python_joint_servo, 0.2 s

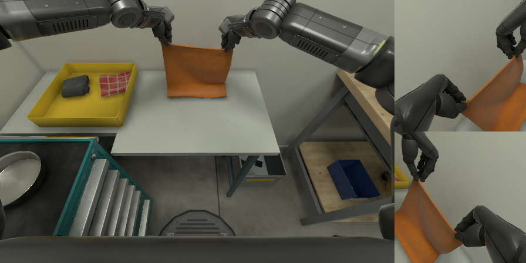R joints 91 35 -84 88 55 -52 44, 638 -99 214, 29 10 -95, 90 33 30, 0, tips 14 42 125, 21 51 126, 4 50 125, -13 47 122, -28 49 109. L joints 111 32 -111 84 68 -37 50, 652 102 231, 29 -11 -95, -90 32 -31, 0, tips 15 -37 125, 20 -50 126, 5 -47 125, -12 -47 122, -28 -49 109. Torso joints 333. Base. Head 0 55. Camera 73 0 533, 56 0 -83, 0 -100 0
right.servo_j([1.590, 0.613, -1.465, 1.538, 0.966, -0.903, 0.762])
right.gripper.move(0.000)
right.move_thumb(0.014, 0.042, 0.125)
right.move_index(0.021, 0.051, 0.126)
right.move_middle(0.004, 0.050, 0.125)
right.move_ring(-0.013, 0.047, 0.122)
right.move_little(-0.028, 0.049, 0.109)
left.servo_j([1.929, 0.556, -1.938, 1.467, 1.190, -0.648, 0.879])
left.gripper.move(0.000)
left.move_thumb(0.015, -0.037, 0.125)
left.move_index(0.020, -0.050, 0.126)
left.move_middle(0.005, -0.047, 0.125)
left.move_ring(-0.012, -0.047, 0.122)
left.move_little(-0.028, -0.049, 0.109)
torso.move(0.333)
base.move(0.000, 0.000, 0.000)
head.move(0.001, 0.960)

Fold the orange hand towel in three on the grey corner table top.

right.servo_j([1.589, 0.697, -1.447, 1.749, 0.921, -0.994, 0.871])
right.move_thumb(0.017, 0.065, 0.115)
right.move_index(0.020, 0.036, 0.120)
right.move_middle(0.004, 0.044, 0.122)
right.move_little(-0.027, 0.049, 0.109)
left.servo_j([1.974, 0.652, -1.924, 1.703, 1.082, -0.750, 1.026])
left.move_thumb(0.017, -0.061, 0.115)
left.move_index(0.019, -0.035, 0.120)
left.move_middle(0.005, -0.042, 0.122)
